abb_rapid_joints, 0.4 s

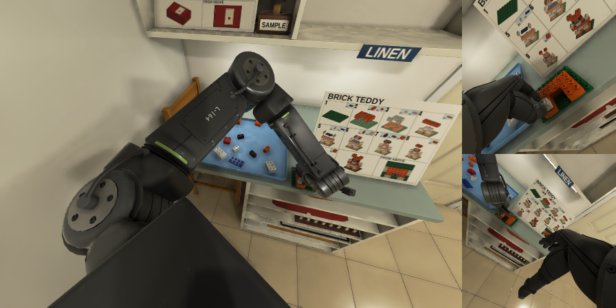R joints 4 99 29 142 101 -72 35, 352 -241 295, 0 0 -100, 92 39 0, 81, tips 13 -10 103, 18 89 104, 3 90 105, -11 90 102, -24 88 86. L joints 104 12 -128 106 59 -77 132, 513 61 47, 5 3 -100, -87 -49 -5, 2, tips 12 -31 104, 13 -52 105, 5 -38 53, -9 -35 47, -18 -35 43. Torso joints 632. Base. Head 43 49. Camera 110 52 540, 48 45 -75, 68 -73 0
T_ROB_R: MoveAbsJ [4.3,98.6,28.6,141.6,100.8,-71.7,35.2], vmax, fine, tool0;
T_ROB_R: g_MoveTo 80.6;
T_ROB_R: Set_thumb [12.6,-10.4,103.3];
T_ROB_R: Set_index [17.7,89.0,104.3];
T_ROB_R: Set_middle [3.3,89.6,105.3];
T_ROB_R: Set_ring [-10.5,89.9,102.2];
T_ROB_R: Set_little [-23.7,87.9,85.7];
T_ROB_L: MoveAbsJ [104.4,12.5,-127.8,106.0,59.3,-76.8,132.5], vmax, fine, tool0;
T_ROB_L: g_MoveTo 1.7;
T_ROB_L: Set_thumb [12.2,-30.8,103.8];
T_ROB_L: Set_index [13.5,-52.4,105.0];
T_ROB_L: Set_middle [5.3,-37.8,53.1];
T_ROB_L: Set_ring [-8.7,-35.5,47.1];
T_ROB_L: Set_little [-18.4,-35.1,42.7];
Set_torso [632.1];
Set_base [0.0,0.0,0.0];
Set_head [42.9,48.6];

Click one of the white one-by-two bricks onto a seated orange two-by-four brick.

T_ROB_R: MoveAbsJ [4.5,98.4,28.7,141.6,100.8,-71.9,35.2], vmax, fine, tool0;
T_ROB_R: Set_thumb [12.5,-10.3,103.3];
T_ROB_L: MoveAbsJ [105.9,10.9,-130.2,105.7,60.4,-74.6,133.8], vmax, fine, tool0;
T_ROB_L: g_MoveTo 0.0;
T_ROB_L: Set_thumb [16.9,-59.3,88.8];
T_ROB_L: Set_index [19.1,-24.0,90.3];
T_ROB_L: Set_ring [-8.9,-35.6,47.0];
T_ROB_L: Set_little [-18.0,-34.7,43.0];
Set_base [0.1,-0.1,0.0];
Set_head [42.8,48.7];
